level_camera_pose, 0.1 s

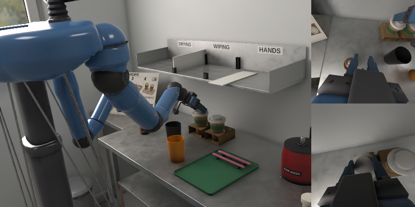R 182 579 1581, 59 68 43, 59 0 -81, 56. L -113 558 1620, 63 71 31, 45 0 -90, 31. Base. Camera 724, -3 31 95, 99 10 0
R545645645559568543559500419056 L472639655563571531545500410031 B500500500

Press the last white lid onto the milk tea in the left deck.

R545645645559568543559500419054
